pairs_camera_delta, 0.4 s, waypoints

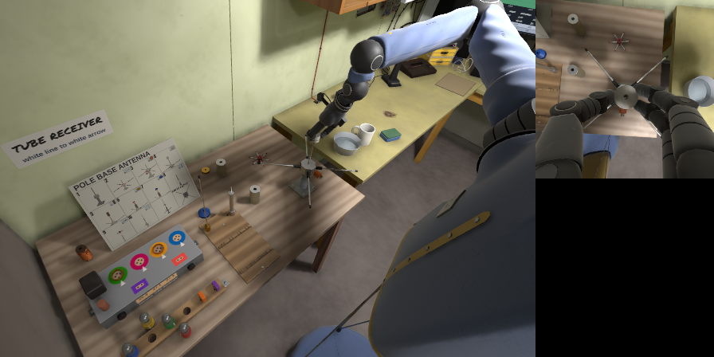R 185 -169 1106, -31 40 86, 73 -48 49, 30, tips 0 -27 177, 15 26 178, -15 26 178. Base. Camera 1837, 6 -67 -74

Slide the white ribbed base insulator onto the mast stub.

position x=-4 y=+54 z=+60 grip=-15 thumb thumb_x=+0 thumb_y=+8 thumb_z=-3 index index_x=+0 index_y=-7 index_z=-2 middle middle_x=+0 middle_y=-7 middle_z=-2 | base forward=+0 left=+0 turn_left=+0.0
